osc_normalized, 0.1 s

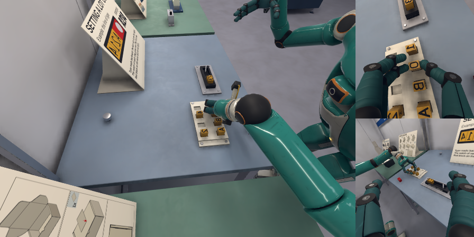R 454 -217 230, 41 88 -23, 85 -46 -23, 126, tips 0 -75 146, 12 74 147, -12 74 147. L 560 120 41, 22 -64 -74, -96 -2 -27, 23, tips 0 19 146, 12 -24 146, -12 -19 146. Base. Camera 628 551 495, 10 -63 -77, -99 -16 0

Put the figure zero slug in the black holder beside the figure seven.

[0.000, 0.000, 0.000, 0.000, 0.000, 0.000, -1.00, 0.000, 0.000, 0.000, 0.000, 0.000, 0.000, 0.000, 0.000, 0.000, 0.000, 0.000, 0.000, 0.000, 0.000, 0.000, 0.72, 0.000, -0.007, -0.002, 0.000, 0.000, 0.000, 0.000, 0.008, 0.001, 0.000, 0.000, 0.000]
